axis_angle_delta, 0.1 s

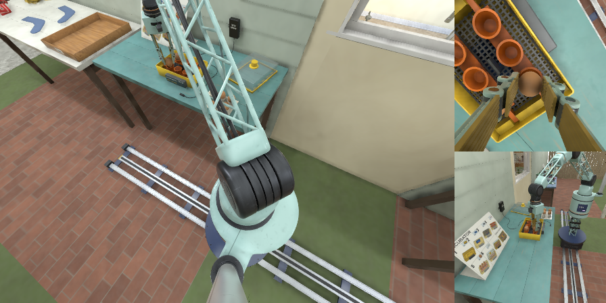R 841 -547 101, -1 1 -100, 70 71 0, 42. Base. Camera 13 153 736, 24 -43 -87, -87 -50 0

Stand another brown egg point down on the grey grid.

position: 0.0 0.1 -1.1; rotation: -0.66 -0.41 -0.64 0.6; gripper: 3.8
